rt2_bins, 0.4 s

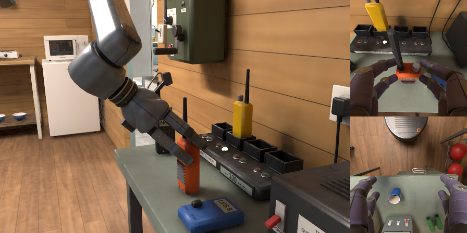R 617 17 282, 0 0 -100, 0 100 0, 151, tips 22 -87 176, 22 87 176, -22 87 176, -22 -87 176. L 608 675 112, 0 72 -69, 100 0 0, 54, tips 22 37 176, 22 -36 176, -22 -36 176, -22 37 176. Camera 1254 396 364, -90 35 -25, 37 93 -1

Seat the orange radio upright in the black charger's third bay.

0 128 128 128 128 128 128 0 128 128 128 128 128 128 128 128 128 128 128 128 128 128 128 128 128 128 193 128 113 123 128 147 120 128 147 119 128 108 119
